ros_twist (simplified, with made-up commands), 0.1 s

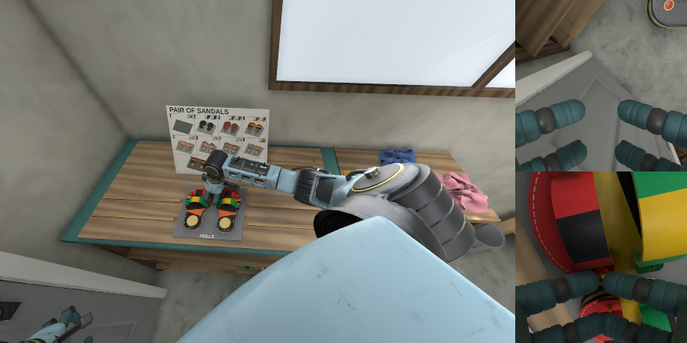R 517 -160 893, 16 13 -98, -58 82 1, 2, tips 19 -9 110, 19 9 108, -19 5 108, -19 -5 108. L 343 315 961, 17 0 -98, -98 0 -17, 22, tips 19 19 109, 19 -19 109, -19 -19 109, -19 19 109. Base. Head -40 53. Camera 110 -47 1564, 46 -39 -80, -64 -77 0

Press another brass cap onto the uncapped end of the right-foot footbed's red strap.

right_twist: {linear: {x: -0.001, y: 0.001, z: -0.019}, angular: {x: 0.00, y: 0.00, z: 0.00}}
right_gripper: {position: 0.000}
right_thumb: {thumb_x: 0.000, thumb_y: 0.039, thumb_z: -0.049}
right_index: {index_x: 0.000, index_y: -0.061, index_z: -0.071}
right_middle: {middle_x: 0.000, middle_y: -0.060, middle_z: -0.070}
right_ring: {ring_x: 0.000, ring_y: 0.060, ring_z: -0.080}
left_twist: {linear: {x: 0.000, y: 0.000, z: 0.000}, angular: {x: 0.00, y: 0.00, z: 0.00}}
left_gripper: {position: 0.021}
left_thumb: {thumb_x: 0.000, thumb_y: 0.000, thumb_z: 0.000}
left_index: {index_x: 0.000, index_y: 0.000, index_z: 0.000}
left_middle: {middle_x: 0.000, middle_y: 0.000, middle_z: 0.000}
left_ring: {ring_x: 0.000, ring_y: 0.000, ring_z: 0.000}
cmd_vel: {linear: {x: 0.000, y: 0.000}, angular: {z: 0.00}}
head: {pan: 0.00, tilt: 0.00}
